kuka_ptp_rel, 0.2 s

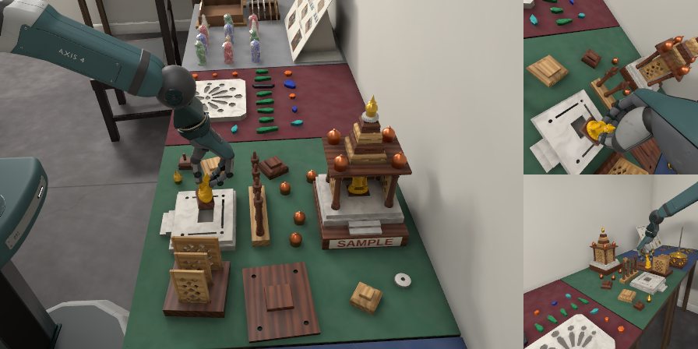R joints -5 20 101 43 -9, 557 57 152, -35 -13 -93, 90 21 -37, 13, tips 15 33 124, 24 61 125, 7 61 124. Torso joints 574. Base. Camera 685 -630 766, -1 75 -66, 100 -2 -4

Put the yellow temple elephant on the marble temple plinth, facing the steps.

PTP_REL {A1 -0.07, A2 -0.45, A3 5.53, A4 -7.02, A5 9.40}
GRIP(0.0)
